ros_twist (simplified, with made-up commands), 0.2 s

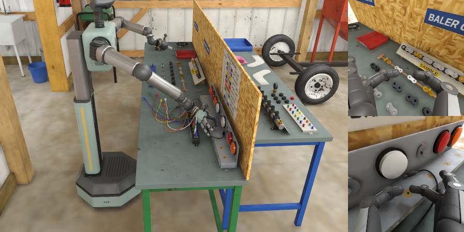R 781 -513 62, 75 -52 -41, -57 -82 1, 10, tips 0 -13 130, 23 78 144, 0 14 132, -23 81 144. L 562 516 227, 73 50 -47, 57 -82 1, 25, tips 0 23 129, 23 -102 129, 0 -20 131, -23 -103 129. Base. Camera 429 -2124 1057, 5 87 -49, 100 -6 0

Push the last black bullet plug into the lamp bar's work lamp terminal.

right_twist: {linear: {x: 0.000, y: -0.010, z: 0.028}, angular: {x: 0.10, y: 0.18, z: -0.01}}
right_gripper: {position: 0.020}
right_thumb: {thumb_x: 0.000, thumb_y: -0.017, thumb_z: -0.005}
right_index: {index_x: 0.000, index_y: 0.050, index_z: -0.027}
right_middle: {middle_x: 0.000, middle_y: 0.016, middle_z: -0.001}
right_ring: {ring_x: 0.000, ring_y: 0.059, ring_z: -0.042}
left_twist: {linear: {x: -0.002, y: -0.001, z: 0.001}, angular: {x: 0.00, y: 0.00, z: 0.00}}
left_gripper: {position: 0.025}
left_thumb: {thumb_x: 0.000, thumb_y: 0.000, thumb_z: 0.000}
left_index: {index_x: 0.000, index_y: 0.000, index_z: 0.000}
left_middle: {middle_x: 0.000, middle_y: 0.000, middle_z: 0.000}
left_ring: {ring_x: 0.000, ring_y: 0.000, ring_z: 0.000}
cmd_vel: {linear: {x: 0.000, y: 0.000}, angular: {z: 0.00}}
